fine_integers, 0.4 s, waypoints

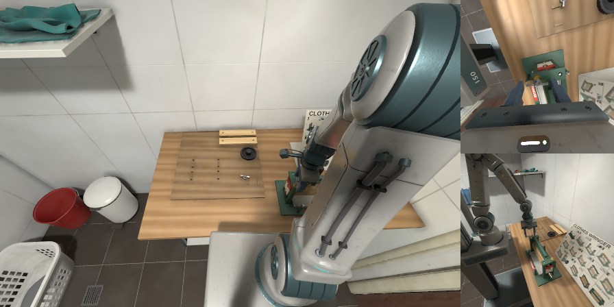R 343 -93 971, 0 0 -100, 99 -11 0, 56. Base. Camera -1 152 1567, 62 1 -78, 2 -100 0
34299,-9302,97142,23402,20914,56,5584,0,0,0

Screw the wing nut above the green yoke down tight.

34289,-9295,97150,23397,20918,56,3523,6,0,-7
